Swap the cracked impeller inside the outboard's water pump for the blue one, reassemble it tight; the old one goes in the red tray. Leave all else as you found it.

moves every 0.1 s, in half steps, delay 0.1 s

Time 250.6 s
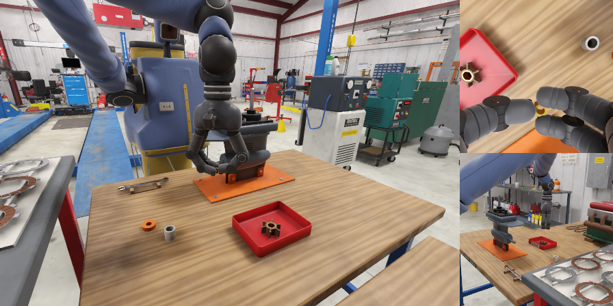C520 R495552369500600499402501518000t500487658i515509659m485510660e391432392

R516452548502430501500
R515454547502430501500
R515456547500428500500
R518458549500428500500e514458540
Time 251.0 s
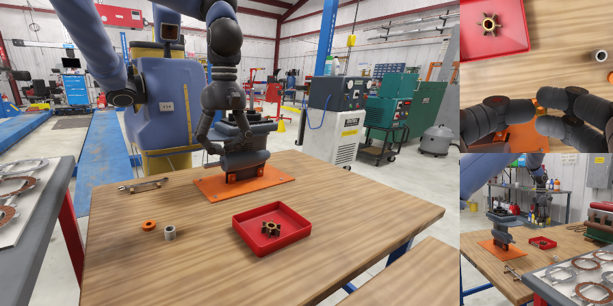C520 R498543379500600499406499467000t500487658i515509659m485510660e394422401

R517458551502430501500e516460541
R519458552502430501500e514462540
R519460552502428501500e512464539
R519462552503428499500e513464542
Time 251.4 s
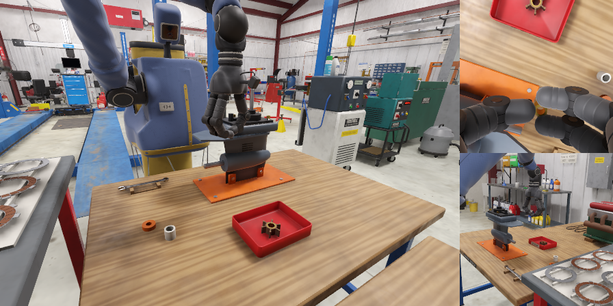C520 R502535389500600499434499425000t500487658i515509659m485510660e397413410

R519462556502428501500e512464544
R521462560500428500500e514466545
R521462565500430500500e514466545
R523462568502430501500e515466547
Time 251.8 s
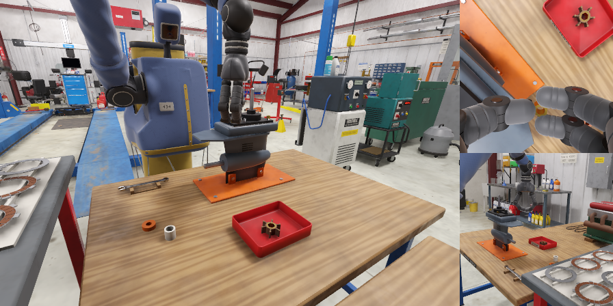C520 R506526402500600499487499401000t500487658i515509659m485510660e400403423

R525464574503430499500e516468548
R527472578502434501500e517474547
R526480577502442501500e520480539
R521502560502456501500e520492521
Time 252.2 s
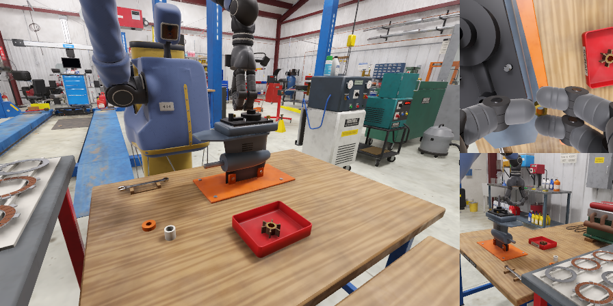C520 R511521416499600499530499404000t500487658i515509659m485510660e403397431

R513518537501472498500e517502503
R506532517501486498500
R503530506
R501518503
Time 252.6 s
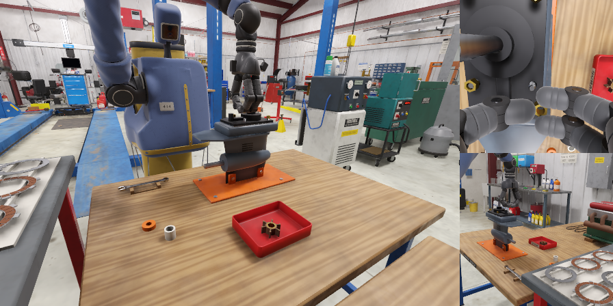C520 R513525422500600499547499412000t500487658i515509659m485510660e406396434

hold
R500498504
hold
hold
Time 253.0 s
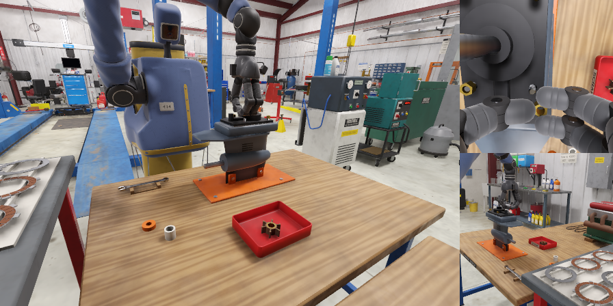C520 R513527423500600499546499411000t500487658i515509659m485510660e407397433

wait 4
R506500517
R509502528
R510506524
R504506509
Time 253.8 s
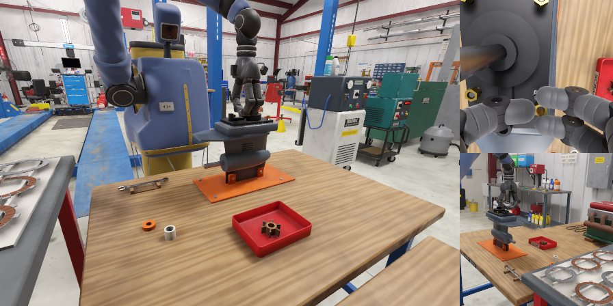C520 R514528426500600499546499411000t500487658i515509659m485510660e408397433

R501508503
R499508502
R501506503
R501504503
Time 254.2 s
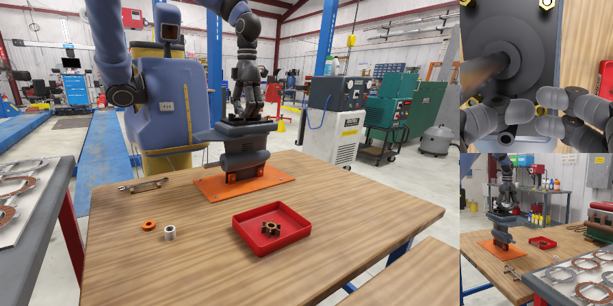C520 R514530426500600500546500411000t500487658i515509659m485510660e409398432

R501502503
hold
hold
Ri500499500m500499500
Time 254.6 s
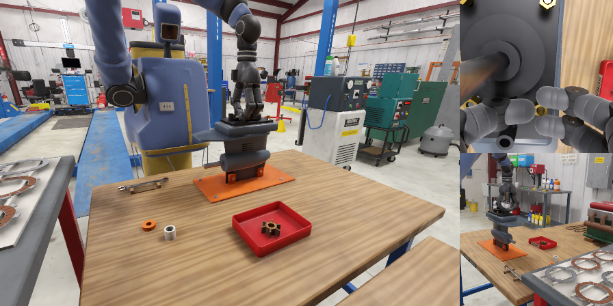C520 R515531426500600499546499411000t500487658i515509659m485510660e409399432

Rt500501500
Rt500499500i500501500m500501500
Rt500498500i500502500m500502500
Rt500496500i500504500m500504500
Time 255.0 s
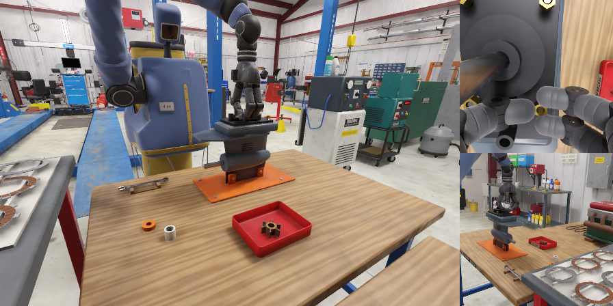C520 R515531426500600499546499411000t500487658i515509660m485510660e409399432

Rt500495500i500505500m500505500
Rt500494501i500506500m500505500
Rt500495501m500504500
Rt500495501
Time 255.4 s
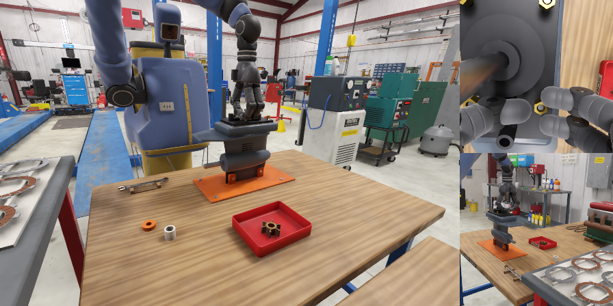C520 R515530426500600499546499411009t500483658i515514660m485515660e409399432

hold
R501498503
R501488503
R501476503t500498502
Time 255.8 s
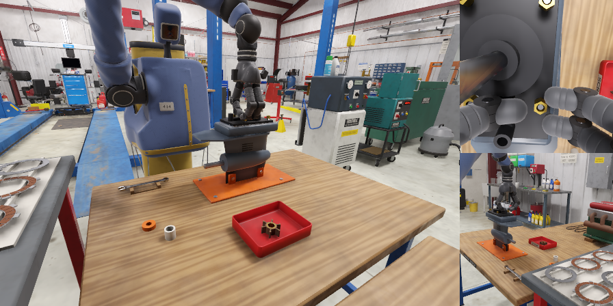C520 R515530426500600500546500411016t500479658i515517660m485517660e409398432

R502464504500500500500t500501501
R502460505t500503500
R500472504
R501488503
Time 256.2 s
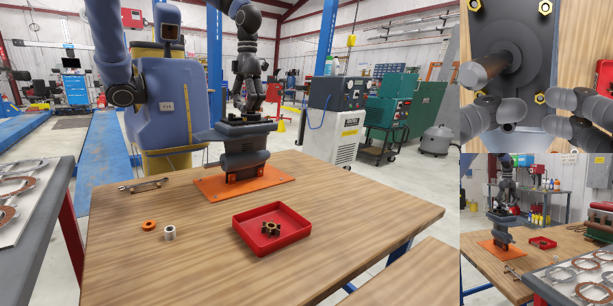C520 R515523426500600500546500411014t500480659i515517660m485517660e406396435

hold
hold
R501474503t500496500i500505500m500505500
R501448503t500487501i500513500m500513500
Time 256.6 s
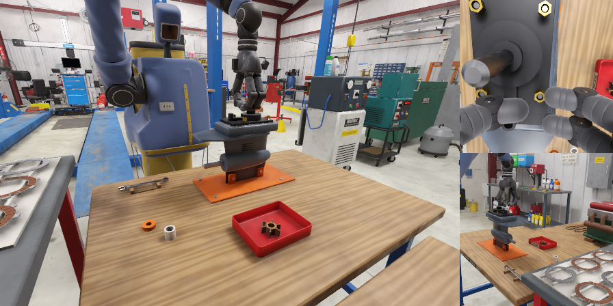C520 R515522426500600500546500411015t500480659i515518660m485518660e406396435

R501428503t500482503i500521506m500520506
R502428505502506501500t500481512i500521516m500520516
R510434515499528502500t500474516i500525516m500525516
R518444524499550502500t500473512i500526510m500526510
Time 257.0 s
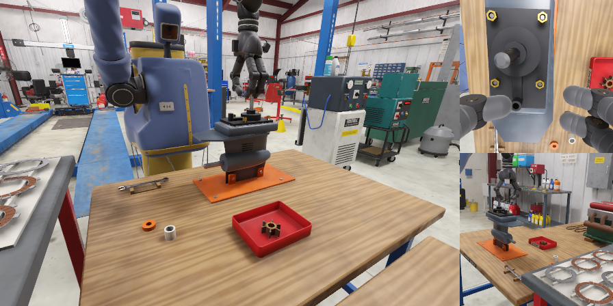C520 R515507427500600500539500408066t500456671i515544674m485544674e403392441

R524456530499564502500t500473506i500526504m500527504
R527464534500570500500t500474502i500528501m500528501
R529472537500568500500t500476500i500524500m500524500
R528480539499562502500
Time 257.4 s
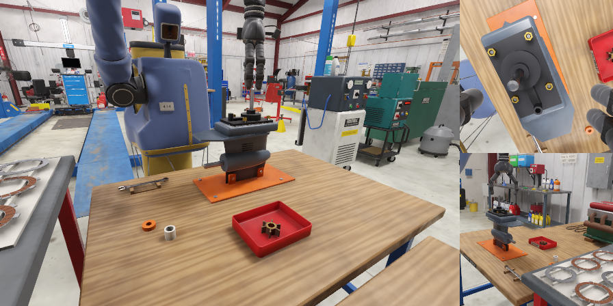C520 R520500433500600500492500400135t500421677i515579679m485578679e406393440

R522496533499544502500e526508499
R514514524500526500500
R507544513
R502568504500502500500
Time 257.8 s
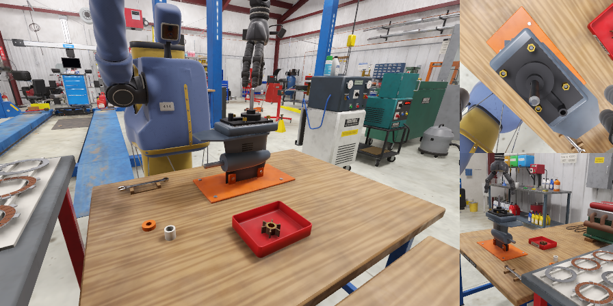C520 R524503438500600500470500405149t500414676i515585678m485585678e410395438

R502580501
R501574503
R500556504
R498538503
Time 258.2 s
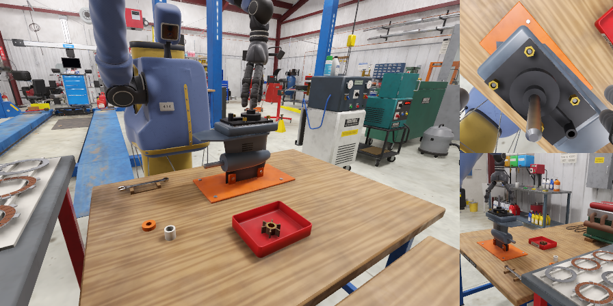C520 R524517438499600500470500405149t500413676i515585678m485585678e414400432

R501516503
R501504503
hold
hold
R474530490
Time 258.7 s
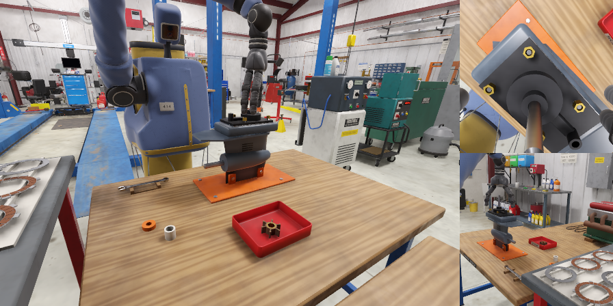C520 R524521438500600500470500405149t500413676i515585678m485585678e415402429

R455556479
R481546480
R527516490
R550500485
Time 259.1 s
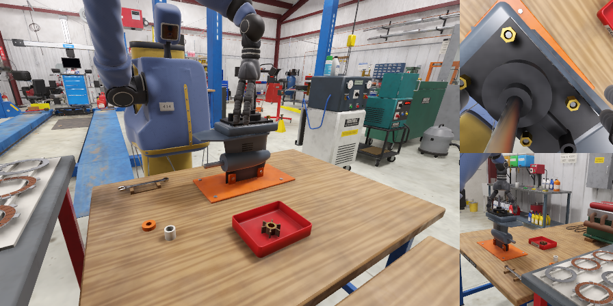C520 R519529434500600501471501404151t500412676i515585678m485585678e414406424

R550490473e534504513
R518468501t500510504
R484452541t500510504
R454480536t500507502
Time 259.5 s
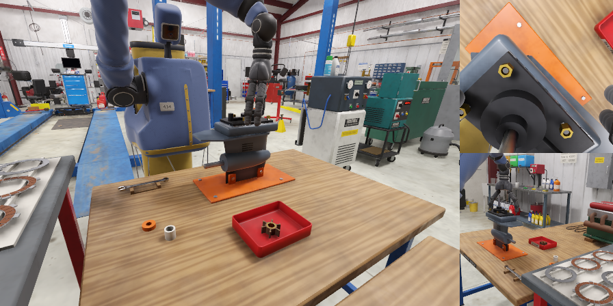C520 R525526433499600501470500404149t500413676i515585678m485585678e416404428

R451528502t500501500
R487540483t500498499
R531518485
R550500485t500498500
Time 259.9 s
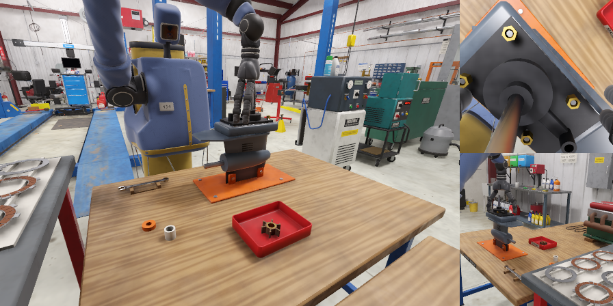C520 R519529434500600501471500404148t500414676i515585678m485585678e414406424

R550492473t500502501
R520470502t500509504
R485452540498504499500t500510504
R455480534t500506502e460482502
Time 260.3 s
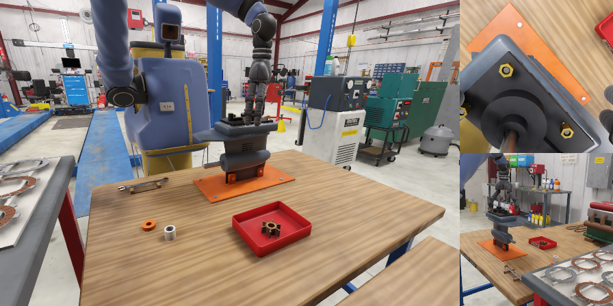C520 R526527432499600501471500404152t500411676i515585678m485585678e418406426

R448528503t500501500
R484540484t500499499
R531518485t500498499
R551502483
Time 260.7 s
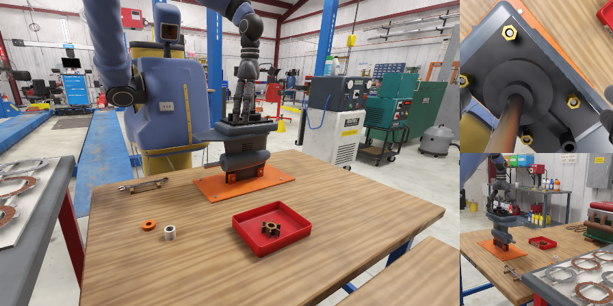C520 R519529434500600500471500404148t500414677i515585678m485585678e414405424

R551492474t500502501
R520470502t500509504
R485452540t500510504
R453480533t500506502
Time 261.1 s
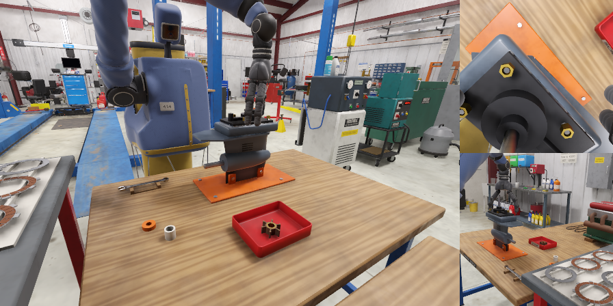C520 R526526433499600500471500404150t500412676i515585678m485585678e416404427

R448528503t500501500
R486540485t500498499
R530518487
R551500483e542508510
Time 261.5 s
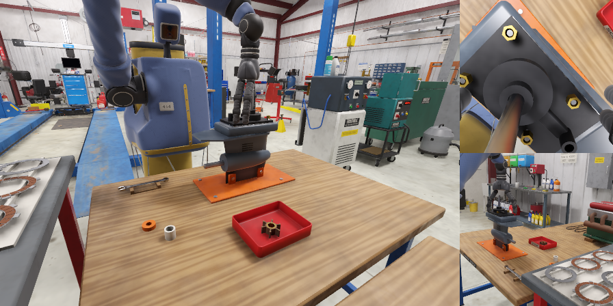C520 R518528434500600500470500405147t500415677i515585678m485585678e412405424

R550492473e536504514
R518468501t500510504
R485452540t500510504
R454480536t500506502
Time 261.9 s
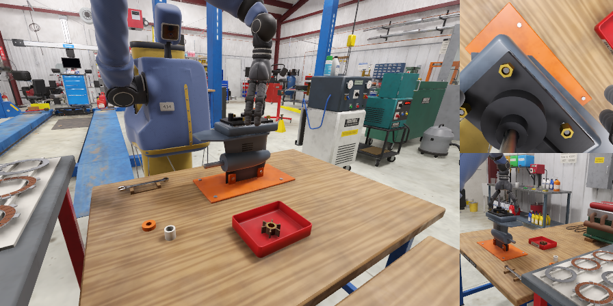C520 R526527432499600500471500404151t500411676i515585678m485585678e418405426

R450530504t500501500
R487540483t500498499
R531518485
R551500483
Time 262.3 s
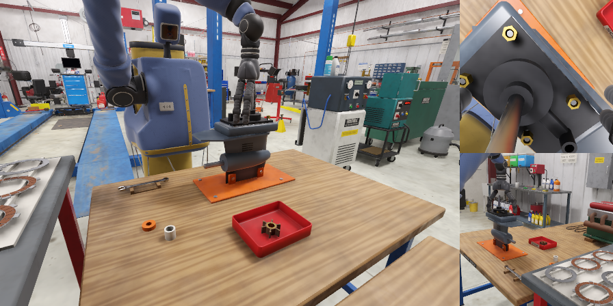C520 R518528434500600500470500405147t500415677i515585678m485585678e412405424

R550492473
R518470501t500509504
R482452540t500509504
R454480536t500506502
